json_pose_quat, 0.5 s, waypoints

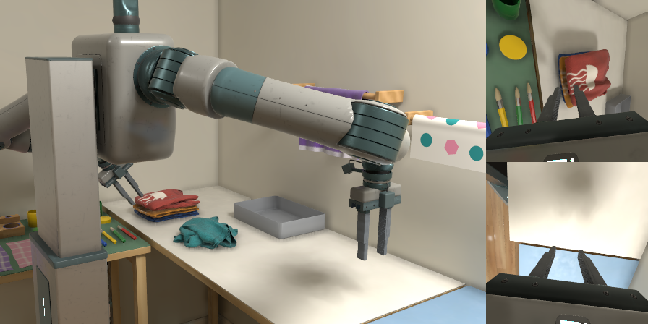R 500 -409 152, 0 0 -100, 100 0 0, 56. L 295 578 90, 57 6 -82, 81 8 57, 34. Base. Camera -459 -1278 631, 54 82 -20, 83 -55 1
{"right": {"position": [0.500, -0.409, 0.152], "rotation": [0.003, -0.707, -0.707, 0.000], "gripper": 0.056}, "left": {"position": [0.295, 0.578, 0.090], "rotation": [0.201, 0.639, 0.708, 0.224], "gripper": 0.034}, "base": [0.000, 0.000, 0.000]}

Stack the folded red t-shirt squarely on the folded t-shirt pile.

{"left": {"position": [0.305, 0.579, 0.113], "rotation": [0.164, 0.696, 0.672, 0.194], "gripper": 0.042}}
